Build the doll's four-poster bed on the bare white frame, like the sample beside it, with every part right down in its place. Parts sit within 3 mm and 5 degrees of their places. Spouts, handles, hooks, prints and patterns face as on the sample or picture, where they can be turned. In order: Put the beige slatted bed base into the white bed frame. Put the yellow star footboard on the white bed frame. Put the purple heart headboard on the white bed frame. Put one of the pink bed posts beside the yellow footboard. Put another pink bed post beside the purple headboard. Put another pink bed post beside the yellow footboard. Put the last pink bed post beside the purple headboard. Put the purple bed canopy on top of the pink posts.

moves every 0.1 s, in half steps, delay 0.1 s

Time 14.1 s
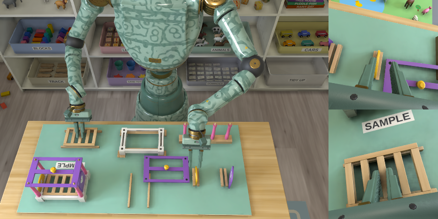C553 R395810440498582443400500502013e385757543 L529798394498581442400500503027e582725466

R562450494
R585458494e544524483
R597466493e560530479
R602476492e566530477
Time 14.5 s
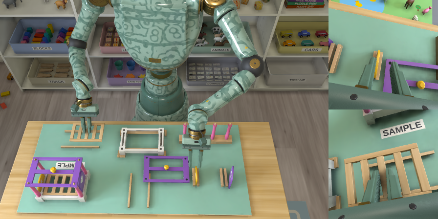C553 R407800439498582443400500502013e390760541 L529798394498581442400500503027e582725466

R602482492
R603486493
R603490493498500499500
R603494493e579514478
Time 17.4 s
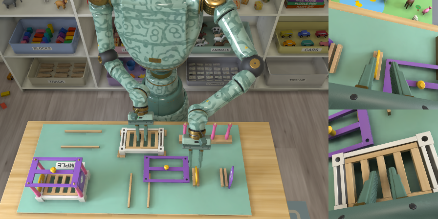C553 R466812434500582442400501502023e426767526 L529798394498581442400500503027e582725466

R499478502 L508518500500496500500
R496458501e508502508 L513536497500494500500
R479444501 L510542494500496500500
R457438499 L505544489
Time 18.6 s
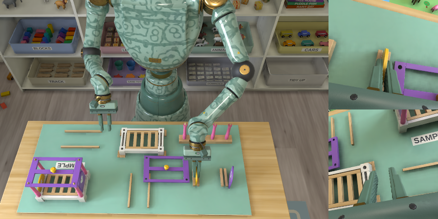C553 R426788433500581442400501502023e405765531 L532814391501581441400501500005e574732467

R397490497e437474512
R403496498e443474511
R423500500501500502500e458480509
R447502498e474486505
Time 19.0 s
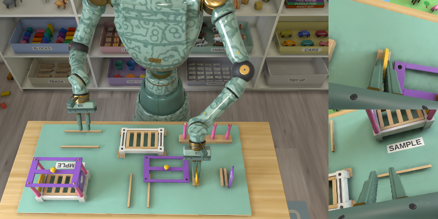C553 R404786433500581442400501502023e391759534 L532814391501581441400501500005e574732467

R473500499
hold
hold
R502500501
hold
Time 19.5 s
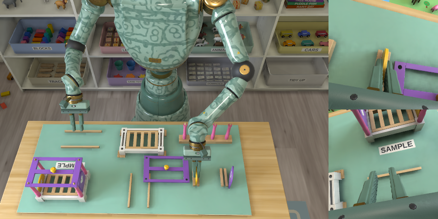C553 R399787433499582442400500502023e387757534 L532814391501581441400501500005e574732467

hold
L499480502
L499460502
L495448505
L482444512
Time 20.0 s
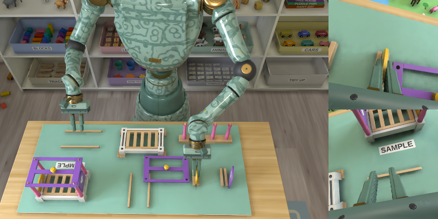C553 R399787433499582442400500502023e387757534 L531808391501581441400501500005e577729466

L458446524
L434452536
L419462544
L413470547
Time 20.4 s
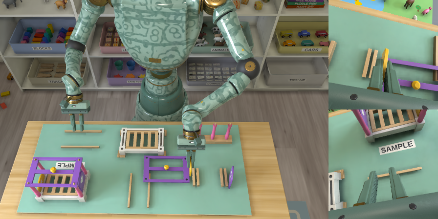C553 R399787433499582442400500502023e387757534 L522798396501581441400501500005e577728465

L410478548
L410482548
L410488548499500502500
L410492550
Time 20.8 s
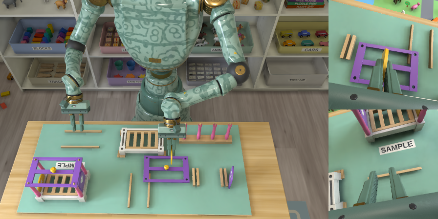C553 R399787433499582442400500502023e388757534 L500793407501581441400501500005e563732463

L410494550e428516497
L410496550e423514500
L410500550e419516507
L410502550e418516513
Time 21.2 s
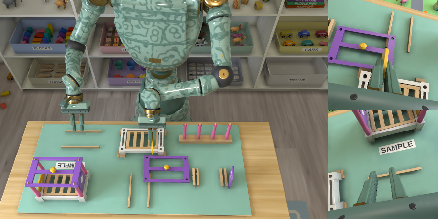C553 R399787433499582442400500502023e388758534 L482792417500581441400501500005e551735463

L410506548499500502500
L410512548
L415518545
L424526542
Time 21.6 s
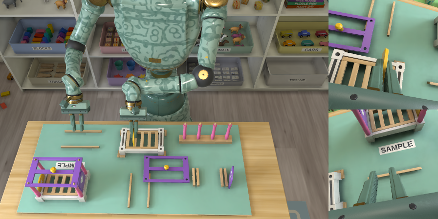C553 R399787433499582442400500502023e388758534 L462794427500581441400500500005e532738467

L446530531
L468528518
L488518507
L498506501
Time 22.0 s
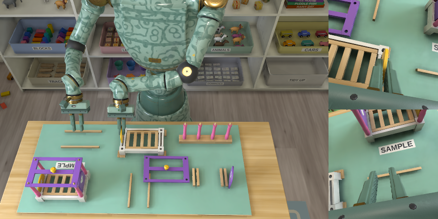C553 R399787433499582442400500502023e388758534 L449801435500581441400501500005e518740474

hold
hold
L505510497501500498500
L506522493503498497500
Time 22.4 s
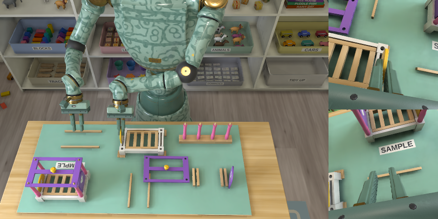C553 R399787433499582442400500502023e387758534 L449802434500581441400500500005e518740474

L503522497
L500516500
L500514500
L502514501
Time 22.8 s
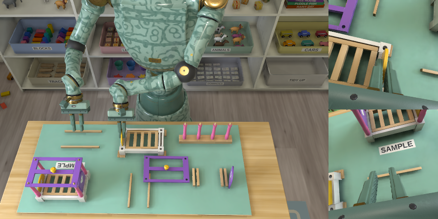C553 R399787433499582442400500502023e387758534 L450806434502582442400502499005e517740475

L502514501
L499512502
L499510502
L500506500
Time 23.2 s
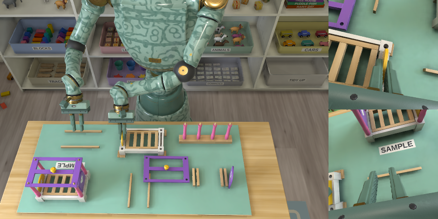C553 R399787433499582442400500502023e387758534 L450809434502582442400502499005e516741476

hold
hold
L500490500
L502478501
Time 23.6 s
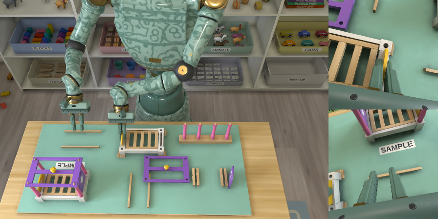C553 R399787433499582442400500502023e388757534 L450810434502582442400502499005e515741476

L502470501
L502470501
L500480500
hold
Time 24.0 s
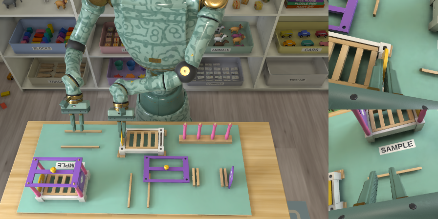C553 R399787433499582442400500502023e387758534 L450804434502582442400502500005e517740474

hold
hold
L499498502506500500500
L499496502510500501500
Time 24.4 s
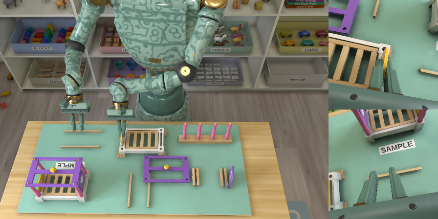C553 R399787433499582442400500502023e387758534 L450803434502582443400502499005e517740474

L502496501508500500500
L502498501
hold
hold
L499504502494500500500
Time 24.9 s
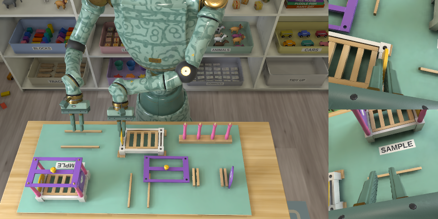C553 R399787433499582442400500502023e387758534 L450803434502585447400502499005e518739474

L499508502489500501500
L500510500492500500500
L500512500
L499514502
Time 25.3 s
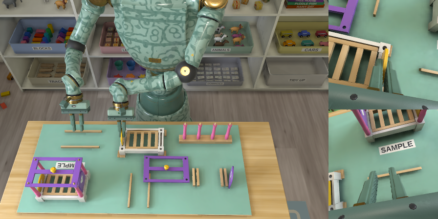C553 R399787433499582442400500502023e387758534 L450805434502582443400502499005e517740475

L499516502
L500514500
L502512501
L502510501
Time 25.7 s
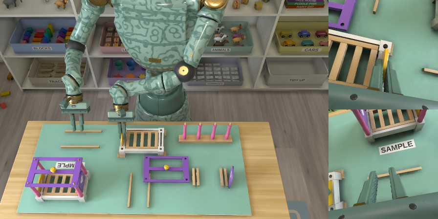C553 R399787433499582442400500502023e387758534 L450808434502582443400502499005e516741476

L500506500
hold
L499500502
hold
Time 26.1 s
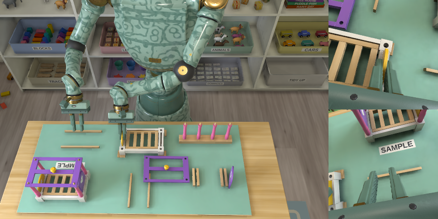C553 R399787433499582442400500502023e387758534 L450810434502582442400502499005e515741476

hold
L500500500500500500523
hold
hold
hold
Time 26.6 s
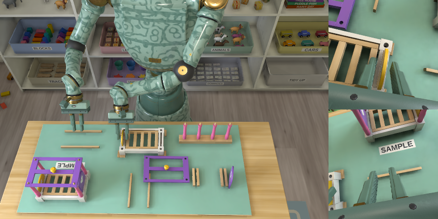C553 R399787433499582442400500502023e387758534 L450810434502582442400502499028e515741477

L501488504
L502470509e512492487
L505452514
L508442517
